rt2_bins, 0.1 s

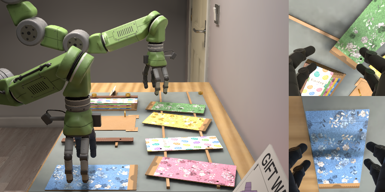R 406 -376 852, 0 0 -100, 1 100 0, 109, tips 18 -63 147, 18 62 147, -18 62 147, -18 -62 147. L 601 198 885, 0 0 -100, 41 -91 0, 82, tips 18 49 147, 18 -48 147, -18 -48 147, -18 48 147. Base. Camera 575 -1206 1289, -1 95 -30, 100 1 -1

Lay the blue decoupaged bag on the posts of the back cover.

0 130 128 126 127 129 129 34 128 128 128 128 128 128 128 128 128 128 128 128 128 128 128 128 128 128 90 128 128 128 128 128 128 128 128 128 128 128 128 128 128 128
